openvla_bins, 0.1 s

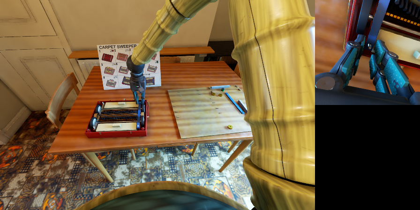R -106 -34 790, -1 70 71, -100 2 -4, 21. Base. Head -8 44. Camera 1372, 0 -71 -70

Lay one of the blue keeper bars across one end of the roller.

128 126 125 128 128 128 65 128 128 128 128 128
